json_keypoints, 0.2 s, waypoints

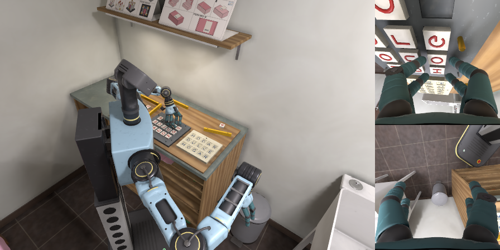R 392 -343 163, 0 0 -100, -50 86 0, 112, tips 19 -66 131, 19 66 131, -19 66 131, -19 -66 131. L 329 356 51, 19 -40 -90, 82 57 -8, 39, tips 18 28 131, 19 -28 131, -19 -25 131, -19 25 130. Base. Camera 35 -714 967, 26 73 -64, 95 -29 5
{"right": {"points": [392.5, -343.1, 283.2, 425.2, -399.8, 163.0, 359.0, -286.0, 163.4], "thumb": [18.6, -66.0, 131.1], "index": [18.6, 65.9, 131.1], "middle": [-18.6, 66.0, 131.1], "ring": [-18.6, -65.9, 131.1]}, "left": {"points": [306.3, 403.4, 159.4, 352.9, 372.8, 49.0, 304.1, 339.1, 53.8], "thumb": [18.2, 27.9, 131.1], "index": [18.6, -27.8, 131.0], "middle": [-18.6, -24.6, 130.5], "ring": [-18.6, 24.5, 130.4]}, "base": [0.0, 0.0, 0.000]}

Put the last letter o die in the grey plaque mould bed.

{"right": {"points": [392.6, -342.8, 283.2, 425.2, -399.7, 163.1, 359.0, -285.9, 163.4], "thumb": [18.6, -65.8, 131.2], "index": [18.6, 65.7, 131.2], "middle": [-18.6, 65.7, 131.2], "ring": [-18.6, -65.7, 131.2]}, "left": {"points": [307.1, 403.0, 167.8, 353.0, 371.9, 57.5, 305.3, 339.0, 62.3], "thumb": [18.2, 27.0, 131.2], "index": [18.6, -27.4, 131.1], "middle": [-18.6, -26.2, 130.8], "ring": [-18.6, 26.1, 130.7]}, "base": [-0.1, 0.0, 0.000]}
